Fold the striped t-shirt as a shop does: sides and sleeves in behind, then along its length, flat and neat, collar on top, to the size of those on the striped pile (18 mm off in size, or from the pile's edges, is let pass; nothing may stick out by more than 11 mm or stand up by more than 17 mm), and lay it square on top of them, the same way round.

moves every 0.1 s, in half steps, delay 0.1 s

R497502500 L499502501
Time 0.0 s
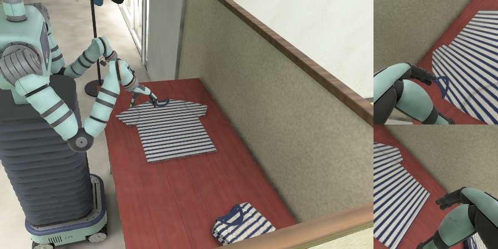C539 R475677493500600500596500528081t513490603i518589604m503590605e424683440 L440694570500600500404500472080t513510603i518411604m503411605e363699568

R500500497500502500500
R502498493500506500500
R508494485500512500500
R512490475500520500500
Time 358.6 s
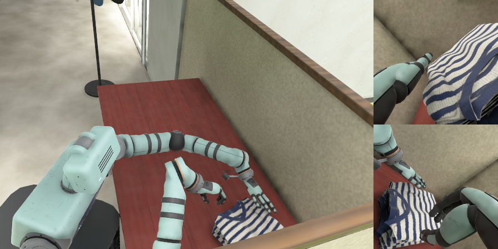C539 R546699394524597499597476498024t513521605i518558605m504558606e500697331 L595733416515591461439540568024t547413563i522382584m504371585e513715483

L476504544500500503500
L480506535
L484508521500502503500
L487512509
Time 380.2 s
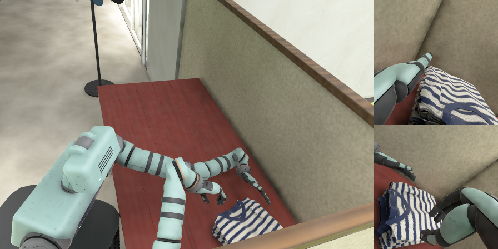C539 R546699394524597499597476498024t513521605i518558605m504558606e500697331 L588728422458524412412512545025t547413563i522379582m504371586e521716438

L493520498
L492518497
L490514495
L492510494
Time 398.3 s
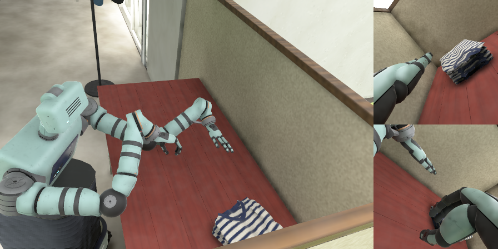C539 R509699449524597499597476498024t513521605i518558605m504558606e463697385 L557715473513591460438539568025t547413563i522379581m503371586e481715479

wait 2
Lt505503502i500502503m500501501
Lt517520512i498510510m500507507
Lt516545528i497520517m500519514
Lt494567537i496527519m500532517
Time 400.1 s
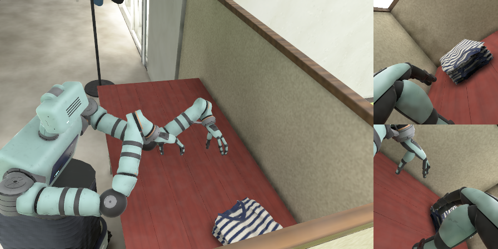C539 R509699449524597499597476498069t513499605i518581606m503580606e463697385 L558715473513591460438539568080t513510603i517414605m504411605e481715479

Ri500504499m500504500
hold
hold
hold
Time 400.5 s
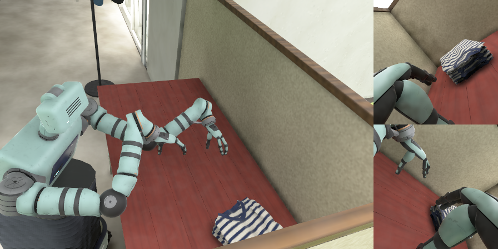C539 R509699449524597499597476498081t513490603i518589604m503590605e463697385 L558715473513591460438539568080t513510603i517414605m504411605e481715479

hold
hold
hold
hold
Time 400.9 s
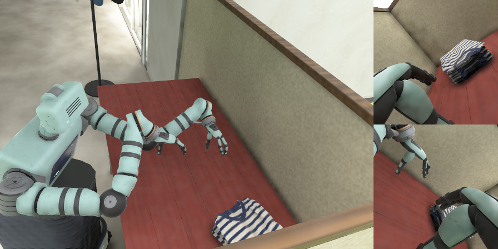C539 R509699449524597499597476498081t513490603i518589604m503590605e463697385 L558715473513591460438539568080t513510603i517414605m504411605e481715479

hold
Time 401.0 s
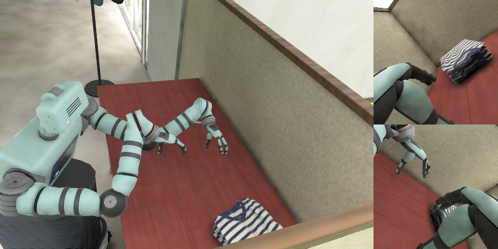C539 R509699449524597499597476498081t513490603i518589604m503590605e463697385 L558715473513591460438539568080t513510603i517414605m504411605e481715479

hold
hold
hold
hold
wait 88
done
